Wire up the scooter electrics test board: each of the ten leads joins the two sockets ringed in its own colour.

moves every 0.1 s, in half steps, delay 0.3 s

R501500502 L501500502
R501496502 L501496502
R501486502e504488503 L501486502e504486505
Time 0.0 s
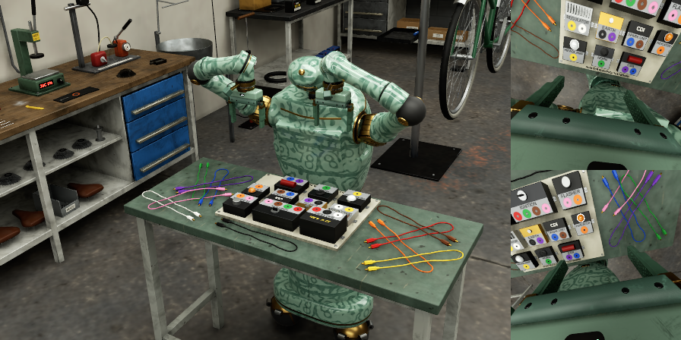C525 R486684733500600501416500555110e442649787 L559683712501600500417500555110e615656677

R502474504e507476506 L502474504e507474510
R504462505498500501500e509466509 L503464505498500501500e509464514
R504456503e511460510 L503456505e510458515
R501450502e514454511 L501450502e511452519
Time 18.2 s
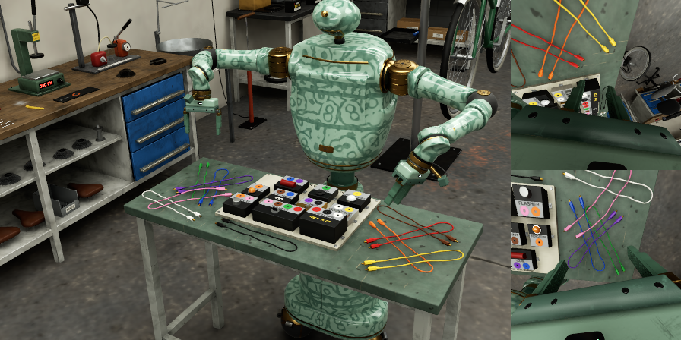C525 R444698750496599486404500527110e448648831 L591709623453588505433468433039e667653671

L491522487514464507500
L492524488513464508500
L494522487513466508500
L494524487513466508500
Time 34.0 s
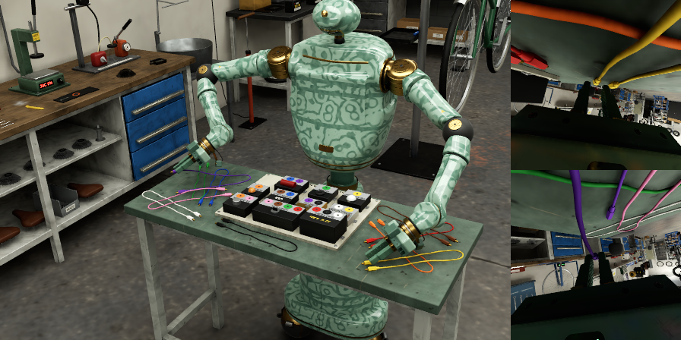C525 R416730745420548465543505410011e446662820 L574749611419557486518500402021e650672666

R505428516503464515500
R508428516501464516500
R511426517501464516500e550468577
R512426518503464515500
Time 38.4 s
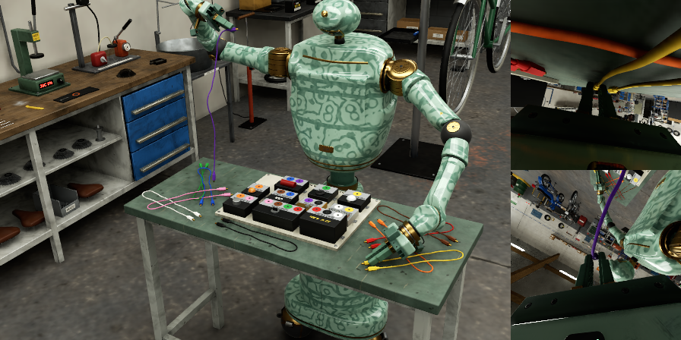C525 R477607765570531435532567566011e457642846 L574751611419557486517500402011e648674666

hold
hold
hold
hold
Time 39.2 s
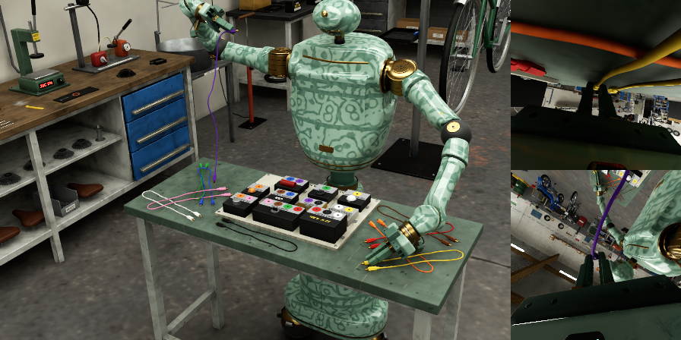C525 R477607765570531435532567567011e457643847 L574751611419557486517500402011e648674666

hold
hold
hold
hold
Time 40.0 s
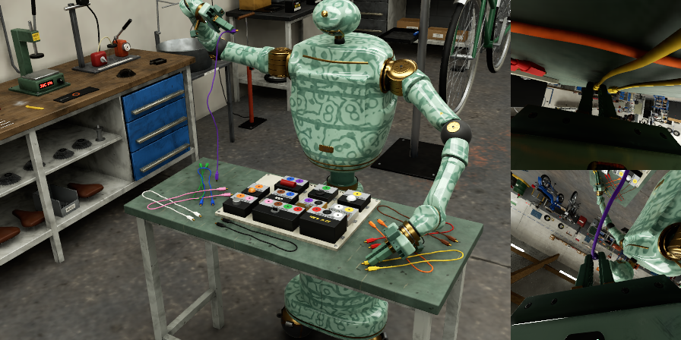C525 R477607765570531435532567567011e457643847 L574751611419557486517500402011e648674666

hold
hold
R511504488502500503500 L501486502
R525508476507498510500 L503466501499500498500
R540516467511496514500 L503442498492504498500
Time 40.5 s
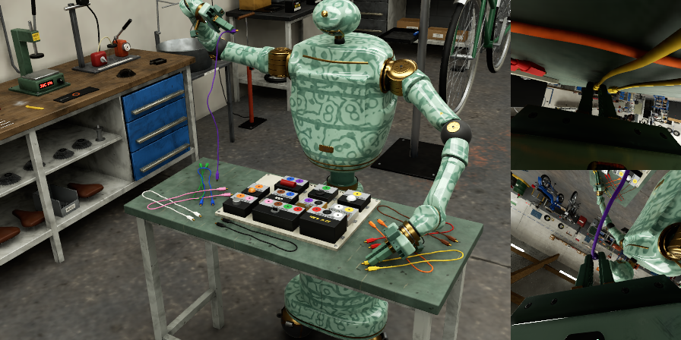C525 R477607765570531435532567567011e457643847 L574751611419557486517500402011e648674666

R549524458515494519500 L503426498483508499500
R560536449515492523500 L506408498476510499500
R568544447517492527500e466482422 L508396497470512498500e544440509
R569550445518490529500e470476417 L511390495467514497500e541440512
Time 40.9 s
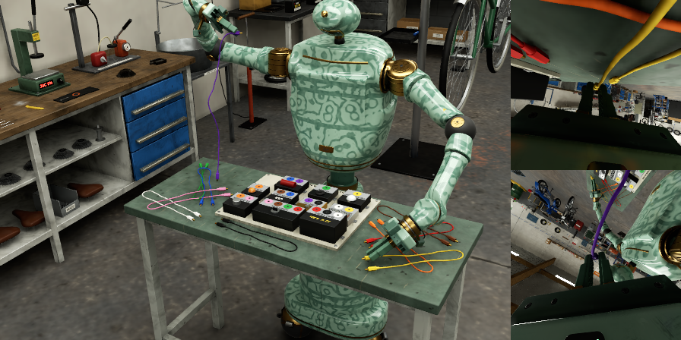C525 R481609760568538438527566570011e454642842 L574744611420557485517497401011e652669666

R569556445517488530500 L514388496467516497500e539446515
R566562448516488528500 L515392497470516498500
R566566448516488528500 L514388496467514497500
R561568451514488529500 L516390495467514497500
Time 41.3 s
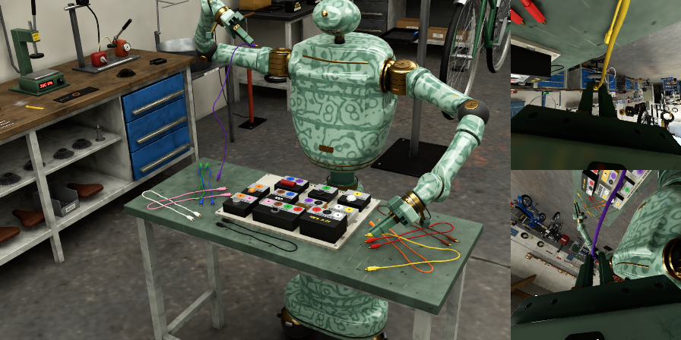C525 R495618749563558449510559580011e447638825 L576723610419555480508476403011e662657668

R559572452512488530500 L516388495467514497500
R556576454511486528500 L516390495468514499500
R553580454510486530500 L517388494468514499500
R549582454507486529500 L518388495467514497500
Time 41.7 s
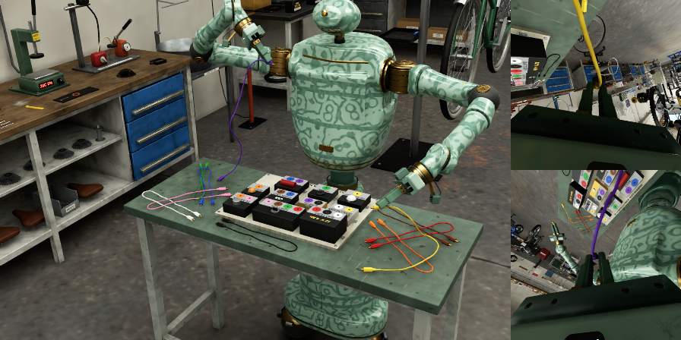C525 R509632737553576462490550586011e444633804 L579700608418551476497454411011e670648673

R545584456505486530500 L517388496466514498500
R540586459504486528500 L517390496467514497500
R536590460502486529500 L514390496467514497500
R532592460500488529500 L514390496467514497500
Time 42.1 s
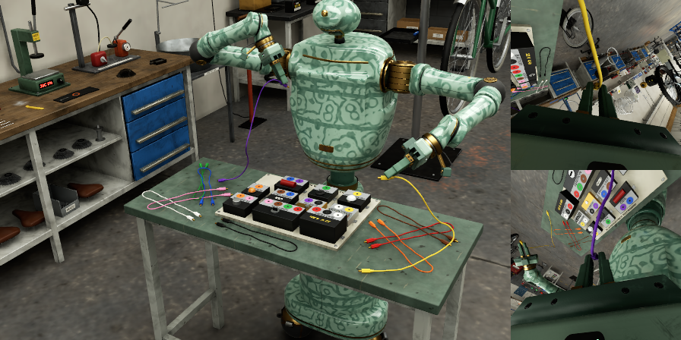C525 R521649727538588473472539588011e447629782 L582676607416546473488434426011e675645677

R527594461498488530500 L514388496467514497500
R523598461496488531500 L513386499468514499500e490472495
R519598464496488531500 L512388500467514500500e488470493
R514598467495488532500 L512388500466514498500e485470491
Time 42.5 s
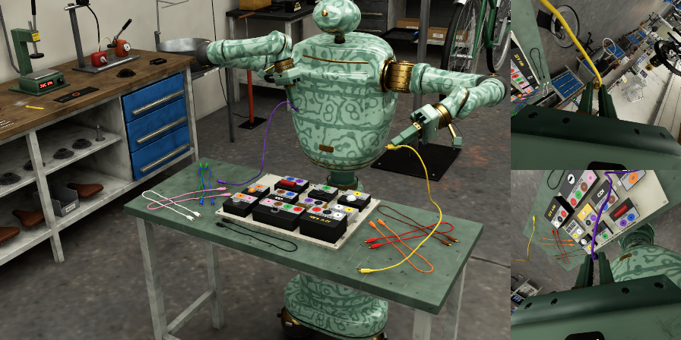C525 R529668719521595478455529585011e454628764 L585653605414541471479419446011e676642678

R510602467492490532500 L509388499467514497500e478468488
R505602468490490533500 L507392500468514499500e474462486
R504602469490492533500 L506400501471512500500
R502602470490492533500 L506410501481508500500
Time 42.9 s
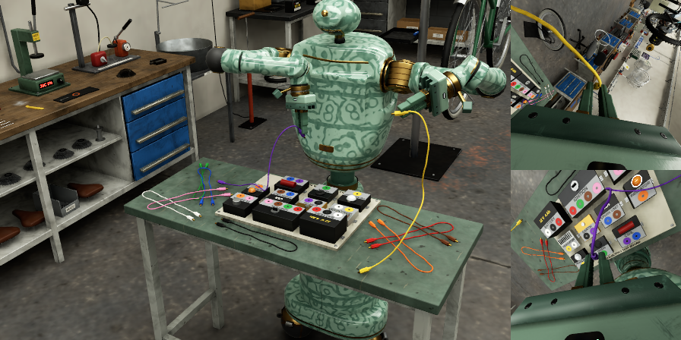C525 R534689711501597477442520579011e466629748 L588629605411535471474408470011e674636677

R501600473490494533500 L504424500493502500500
R500598474490494533500 L501434502
R499586477490496528500 L501446502
R501574483493498519500 L501460502
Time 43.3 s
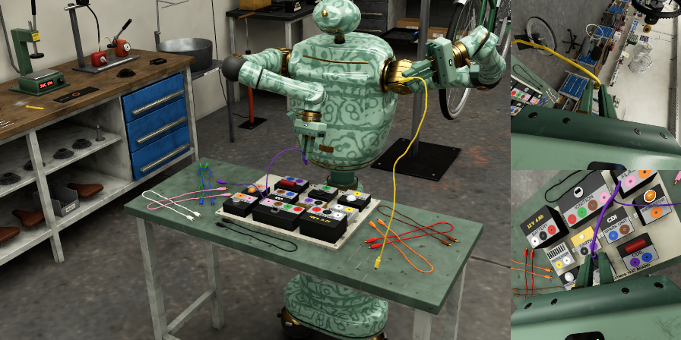C525 R536710704480593469433510574011e480633735 L589608604409531473471405490011e668628674

R503560486496498512500 L498472501
R505544490 L498498501
R506528494 L498524501
R503514498 L500552500
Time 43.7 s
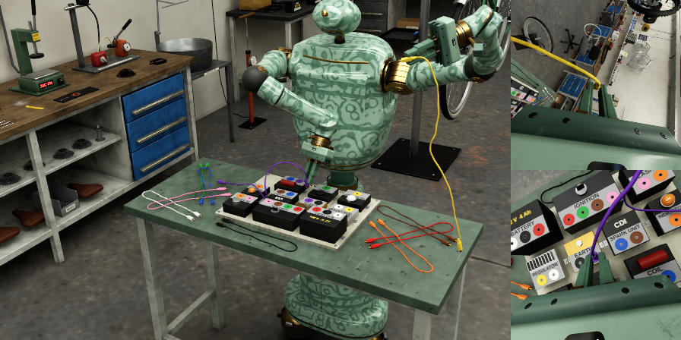C525 R536729699463585463430501571011e496642727 L590596604409531472471405491011e663622673

R502506499 L500568500
R500502500 L501566502
L501552502
R498500501 L501528502
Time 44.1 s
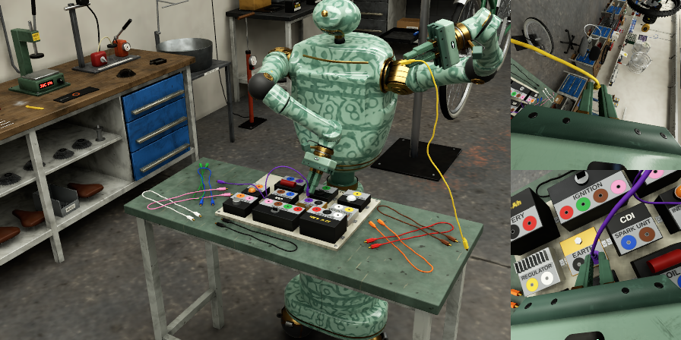C525 R537736697462584462429500571011e500646725 L589600604409531472471405491011e665625673

hold
hold
hold
hold
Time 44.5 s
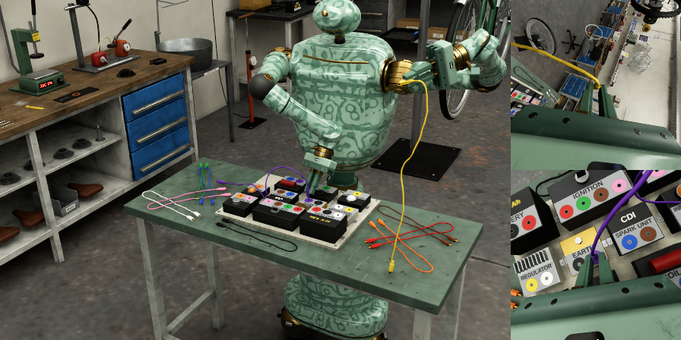C525 R537737697462584462429500571011e500647725 L590611604409530472471405491011e669631675

hold
hold
hold
hold
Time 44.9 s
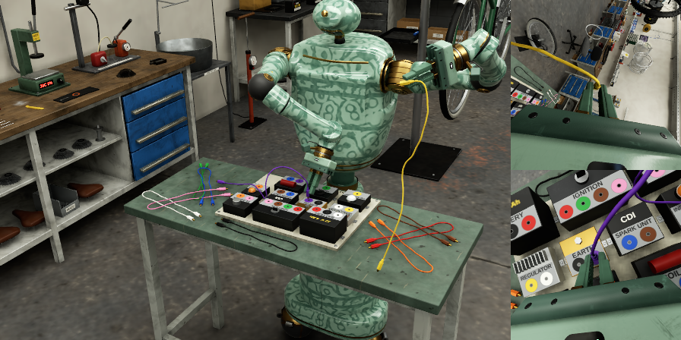C525 R537737697462584462429500571011e500647725 L590611604409530472471405491011e669631675

hold
hold
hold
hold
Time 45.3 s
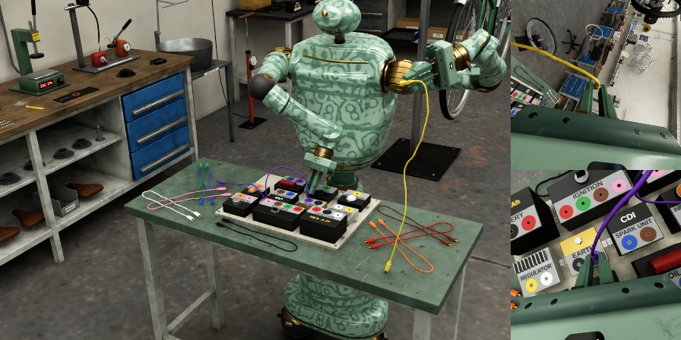C525 R537737697462584462429500571011e500647725 L590611604409530472471405491011e669631675

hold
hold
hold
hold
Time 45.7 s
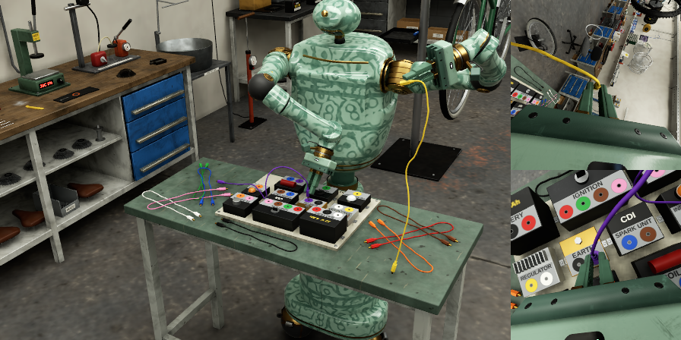C525 R537737697462584462429500571011e500647725 L590611604409530472471405491011e669631675

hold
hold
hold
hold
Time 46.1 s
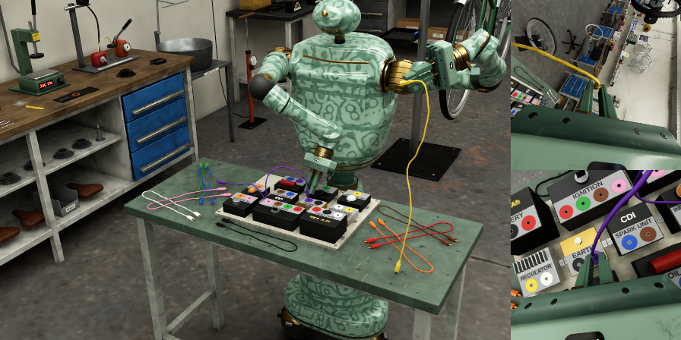C525 R537737697462584462429500571011e500647725 L590611604409530472471405491011e669631675

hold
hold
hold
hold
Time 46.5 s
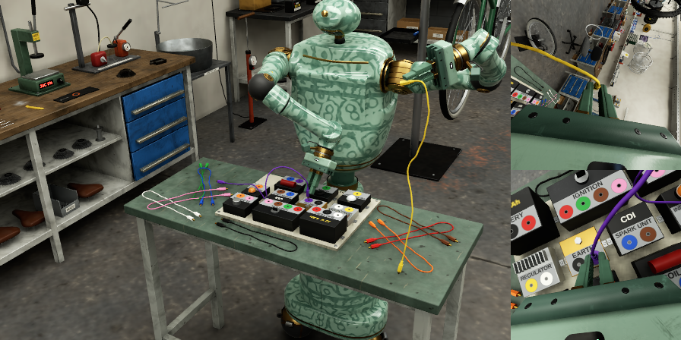C525 R537737697462584462429500571011e500647725 L590611604409530472471405491011e669631675

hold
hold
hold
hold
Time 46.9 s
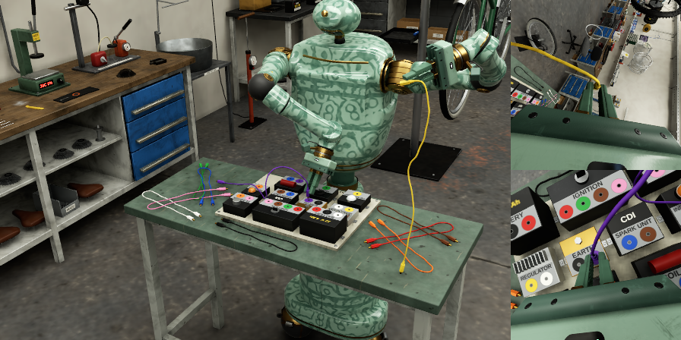C525 R537737697462584462429500571011e500647725 L590611604409530472471405491011e669631675

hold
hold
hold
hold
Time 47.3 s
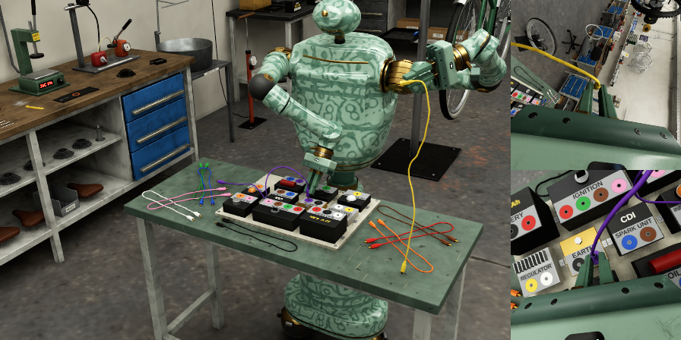C525 R537737697462584462429500571011e500647725 L590611604409530472471405491011e669631675

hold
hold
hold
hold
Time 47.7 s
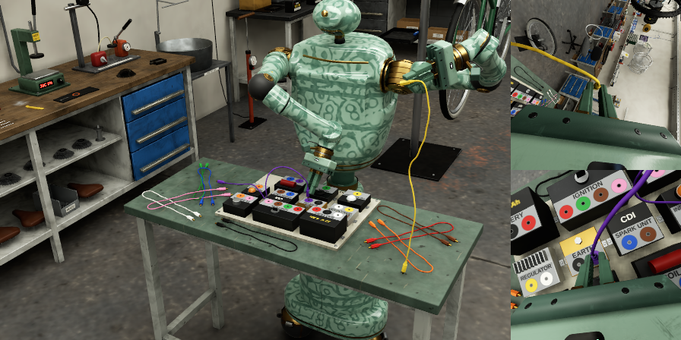C525 R537737697462584462429500571011e500647725 L590611604409530472471405491011e669631675

R503500498
R504500495503500501500
R505502497
R502504499
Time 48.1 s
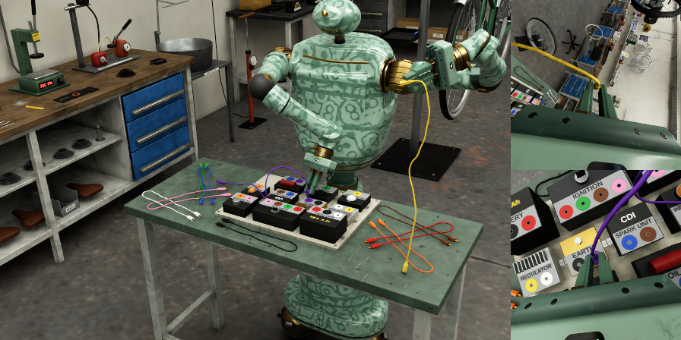C525 R537737697462584462429500571011e500647725 L590611604409530472471405491011e669631675

R498508501
R498510501
R501512502
R501512502
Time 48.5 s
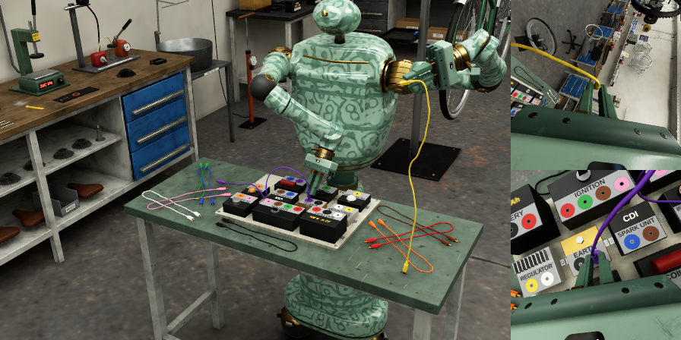C525 R538737696461584463429499571011e501647725 L590611604409530472471405491011e669631675

R501510502
hold
hold
hold
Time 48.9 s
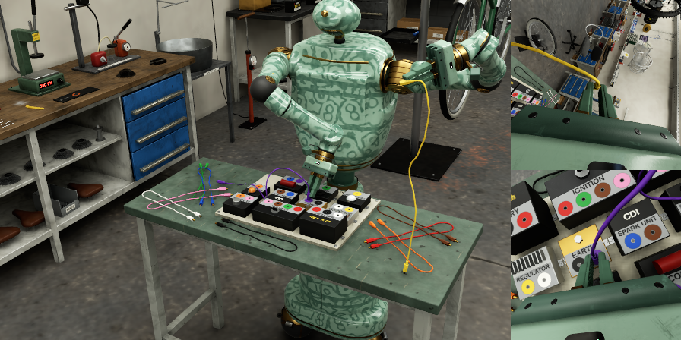C525 R538739696461584463430499571011e502649725 L590611604409530472471405491011e669631675

R500512500
R501518502
R501520502
R501518502
R501520502
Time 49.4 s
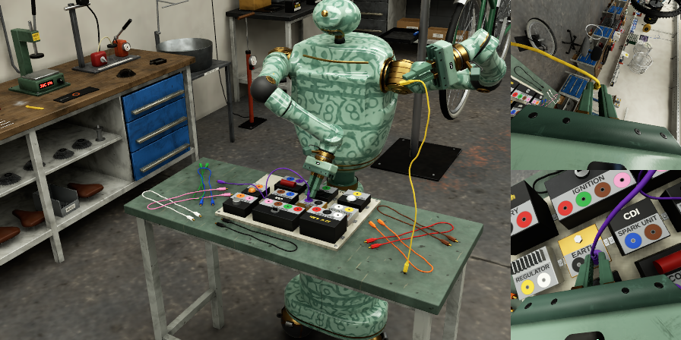C525 R538740696461584462430499571011e502649725 L590611604409530472471405491011e669631675

L499500498
hold
hold
R500508500
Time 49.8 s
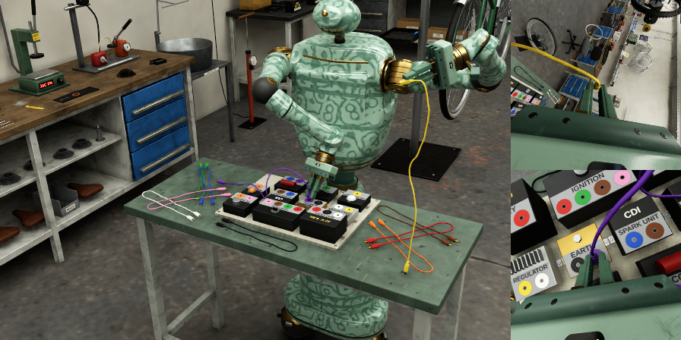C525 R538741697460583462430499571011e503650725 L590611604409530472471405491011e669631675

R501502502
R501496502
R501492502
hold
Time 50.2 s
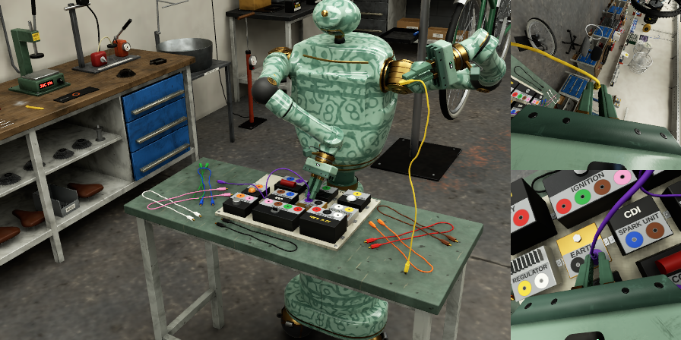C525 R538741697460584462430499571011e503650725 L590611604409530472471405491011e669631675

hold
R501492502498500501510
R501492502498500501509
hold
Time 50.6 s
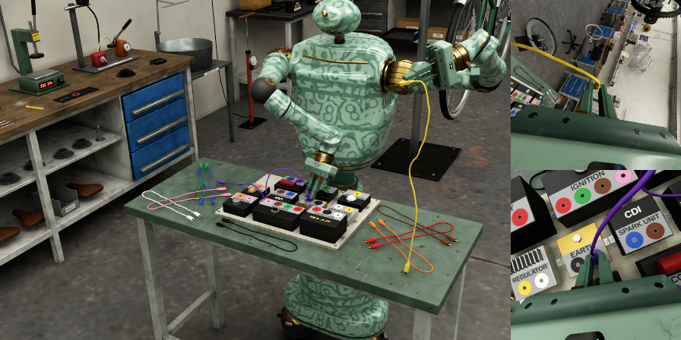C525 R538741696462585463429499571011e501650725 L589611604409531472471405490011e669631675

hold
R501492502 L497504507502496496500
R503478505 L493508522508488495500
R502462511498504501500e496480500 L487514539513480491500
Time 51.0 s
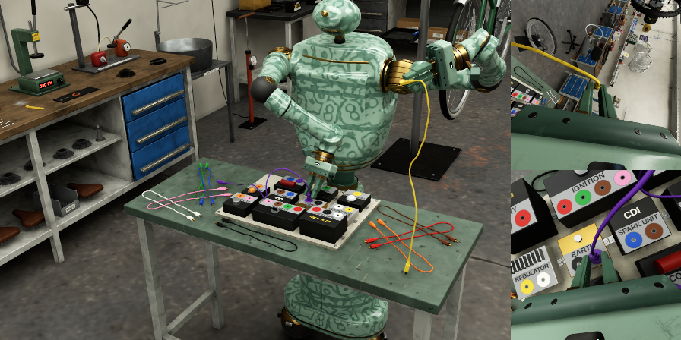C525 R538740697462585463429499571020e502649725 L590611604409530472471405491011e669631675

R498452516497512499500 L482522550517474489500e527502523
R495452515493522500500 L482532552520470487500
R493460512491532501500 L482538550521470489500
R490466511488536500520 L486546545523468488500
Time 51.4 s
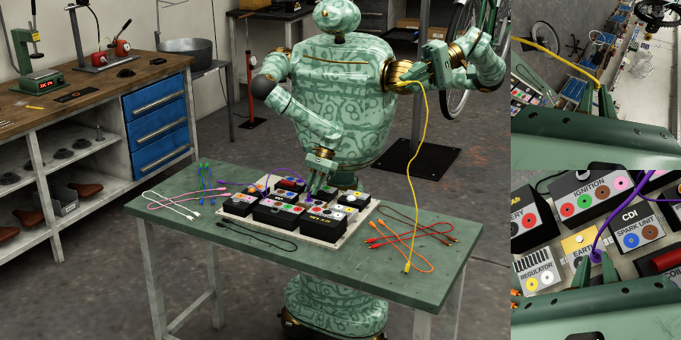C525 R539736697461584463430499572020e501647725 L588613608413535467469407483011e672632677

R489468512487538501500 L488550541523468488500
R487468513484538501500 L487556539523468488500
R487468513484536501500 L487558539523470488500
R484470513484536501500 L490560535523470488500
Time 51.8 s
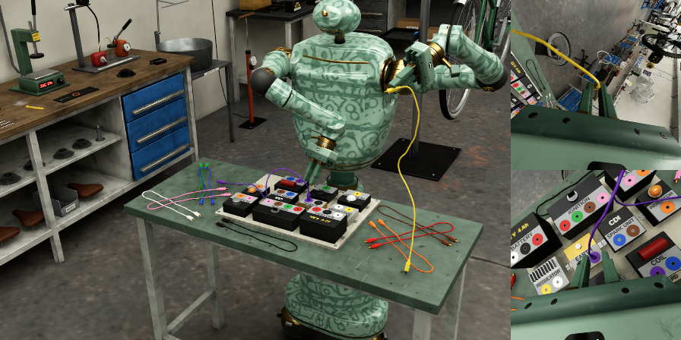C525 R537727700454582466446504584037e502642725 L585621618425548455467413463011e676632680

R482470512484536501500 L492562532522468486500
R482470512482536502500 L491564530522468486500
R481472515482536502500 L492564529523468488500e479474490
R479474516481534503500 L494564528521470489500
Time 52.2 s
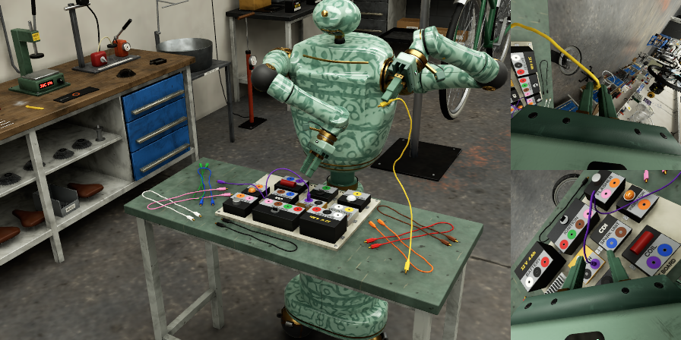C525 R534720703445578471471515595040e503638725 L582634626441562448470424442011e675631679

R478474514481534503500e497492502 L495564529520470487500
R483480511485526503500e494500502 L495552522517476489500
R492490505492512503500e500500500 L498524511508488495500
hold
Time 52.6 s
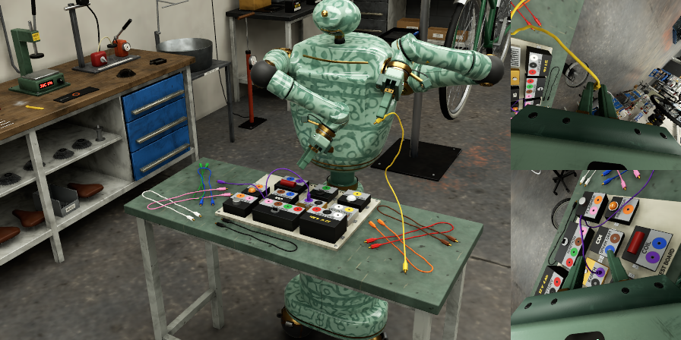C525 R530714705437574476496528596040e503635726 L581647632460575448479437425011e671627677

R501498502500500500500
R501500502
hold
hold
